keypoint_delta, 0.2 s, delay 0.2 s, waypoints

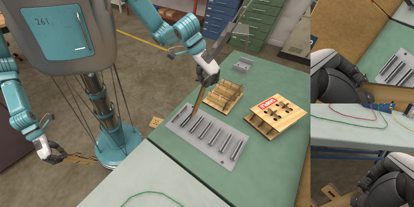R -442 673 290, 36 92 12, 24 3 -97, 0, tips 15 39 124, 21 54 125, 4 54 125. L 190 401 465, 13 98 15, -74 0 67, 0, tips 16 -38 124, 21 -53 125, 4 -53 125. Base. Camera 1587, -2 74 67, 100 2 0

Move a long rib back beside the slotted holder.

R500500500501500496498499504t505520492i499485494m500494498 L503474509494503487487503493t502480492i499512495m500507496 B501500500
